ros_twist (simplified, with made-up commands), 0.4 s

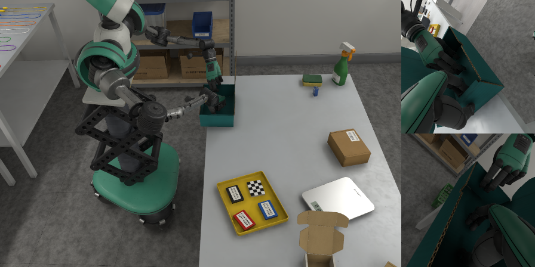R 477 -52 767, 15 1 -99, 10 99 3, 45, tips 13 23 123, 23 86 125, 6 79 125, -10 40 64, -21 39 59. L 476 111 799, 31 5 -95, 4 100 6, 4, tips 17 -44 120, 23 -63 124, 7 -63 123, -10 -42 56, -22 -42 51. Base. Camera 533 -1372 1917, -8 71 -70, 100 5 -6

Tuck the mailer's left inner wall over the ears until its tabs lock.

right_twist: {linear: {x: 0.000, y: 0.000, z: 0.000}, angular: {x: 0.00, y: 0.00, z: 0.00}}
right_gripper: {position: 0.052}
right_thumb: {thumb_x: 0.000, thumb_y: 0.000, thumb_z: 0.000}
right_index: {index_x: 0.000, index_y: 0.000, index_z: 0.000}
right_middle: {middle_x: 0.000, middle_y: 0.000, middle_z: 0.000}
right_ring: {ring_x: 0.000, ring_y: 0.000, ring_z: 0.000}
right_little: {little_x: 0.000, little_y: 0.000, little_z: 0.000}
left_twist: {linear: {x: 0.001, y: 0.000, z: -0.001}, angular: {x: -0.12, y: 0.00, z: -0.06}}
left_gripper: {position: 0.000}
left_thumb: {thumb_x: 0.000, thumb_y: 0.000, thumb_z: 0.000}
left_index: {index_x: 0.000, index_y: 0.000, index_z: 0.000}
left_middle: {middle_x: 0.000, middle_y: 0.000, middle_z: 0.000}
left_ring: {ring_x: 0.000, ring_y: 0.000, ring_z: 0.000}
left_little: {little_x: 0.000, little_y: 0.000, little_z: 0.000}
cmd_vel: {linear: {x: 0.000, y: 0.000}, angular: {z: 0.000}}
